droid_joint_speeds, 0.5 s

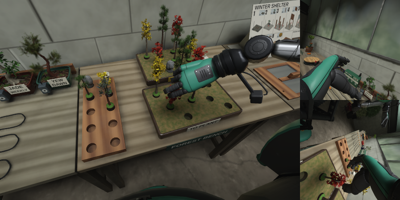R joints 29 101 -38 135 125 -33 -99, 373 -214 1041, 58 12 -81, -20 98 0, 56, tips 15 11 124, 24 82 125, 7 83 126, -10 40 66, -21 40 59. L joints -1 21 81 142 68 -82 41, 286 496 1259, 86 -28 -43, -46 -79 -40, 96, tips 15 12 123, 21 -106 124, 4 -106 125, -13 -107 122, -28 -104 102. Torso joints 328. Base. Head -17 48. Camera 95 -23 1379, 60 -20 -78, -30 -95 1

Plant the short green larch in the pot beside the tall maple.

[0.24, -1.13, 0.16, -0.03, -1.39, -0.73, 1.30, 0.41, 0.000, 0.000, 0.000, 0.000, 0.000, 0.000, 0.000, 0.000, 0.000, 0.000, 0.000, 0.000, 0.000, 0.000, 0.000, 0.00, -0.02, 0.00, 0.00, 0.00, 0.01, -0.02, 0.00, 0.000, 0.000, 0.000, 0.000, 0.000, 0.000, 0.000, 0.000, 0.000, 0.000, 0.000, 0.000, 0.000, 0.000, 0.000, 0.006, 0.000, 0.000, 0.000, 0.00, 0.00]
